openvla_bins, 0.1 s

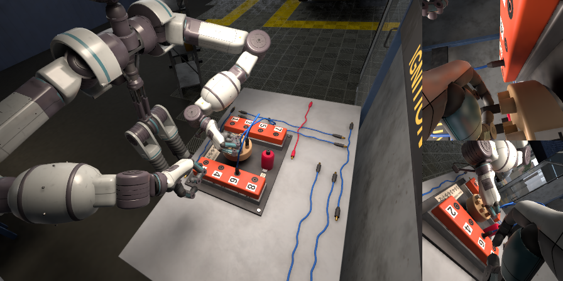R -39 156 730, 57 58 58, 41 -82 40, 6, tips 24 39 133, 26 77 135, 8 54 93. L 134 24 909, 97 21 15, 0 -60 80, 0, tips 18 -46 131, 27 -74 136, 9 -56 78. Base. Camera 807, -14 -70 -70

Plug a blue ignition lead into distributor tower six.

128 128 128 128 128 128 12 128 128 128 128 128 128 128 128 128 128 127 126 128 128 128 0 128 128 128 128 128 128 128 128 128 128 128 128
